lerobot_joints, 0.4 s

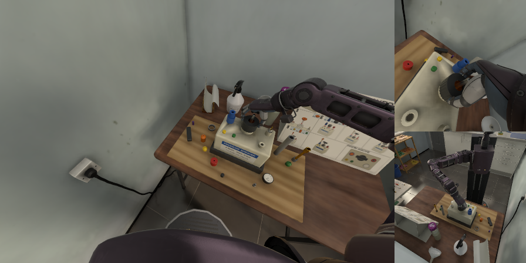R joints 91 59 -95 105 98 -50 -15, 496 -160 209, -1 0 -100, 54 84 -1, 53, tips 13 8 104, 20 74 105, 5 73 105, -8 36 48, -18 35 43. Torso joints 649. Base. Camera 124 7 611, 59 8 -80, 12 -99 0
{"j1.pos": 90.8, "j2.pos": 59.2, "j3.pos": -95.4, "j4.pos": 105.0, "j5.pos": 98.1, "j6.pos": -49.7, "j7.pos": -14.7, "grip.pos": 66, "thumb_x.pos": 12.6, "thumb_y.pos": 7.7, "thumb_z.pos": 104.5, "index_x.pos": 19.7, "index_y.pos": 73.6, "index_z.pos": 105.4, "middle_x.pos": 5.2, "middle_y.pos": 73.3, "middle_z.pos": 105.3, "ring_x.pos": -8.0, "ring_y.pos": 35.7, "ring_z.pos": 47.5, "little_x.pos": -18.1, "little_y.pos": 35.1, "little_z.pos": 42.9, "t1.pos": 648.9, "forward.pos": 0.0, "left.pos": 0.0, "turn_left.pos": 0.0}

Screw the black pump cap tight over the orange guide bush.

{"j1.pos": 90.6, "j2.pos": 59.3, "j3.pos": -95.6, "j4.pos": 105.2, "j5.pos": 97.8, "j6.pos": -49.4, "j7.pos": -14.5, "grip.pos": 48, "thumb_x.pos": 13.8, "thumb_y.pos": 27.6, "thumb_z.pos": 102.2, "index_x.pos": 18.8, "index_y.pos": 63.1, "index_z.pos": 105.2, "middle_x.pos": 5.2, "middle_y.pos": 63.7, "middle_z.pos": 104.1, "ring_x.pos": -8.1, "ring_y.pos": 35.4, "ring_z.pos": 47.7, "little_x.pos": -17.9, "little_y.pos": 35.2, "little_z.pos": 42.9, "t1.pos": 648.9, "forward.pos": 0.0, "left.pos": 0.0, "turn_left.pos": 0.0}
